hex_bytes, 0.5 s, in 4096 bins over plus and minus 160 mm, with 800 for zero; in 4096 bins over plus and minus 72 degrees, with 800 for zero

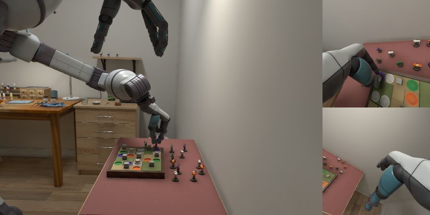R -77 -33 530, 0 100 0, 100 0 1, 119, tips 21 -14 152, 30 130 154, 6 130 155. L -6 328 942, -7 99 -8, -75 -10 -65, 0, tips 21 -42 153, 25 -67 155, 9 -54 87. Base. Camera 1181, 1 19 98, 100 -3 0

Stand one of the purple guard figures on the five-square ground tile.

8008008008008008000008008008008008008008008008007FF7E88538027F57FEFFF8157FC800800800800800800800800800800
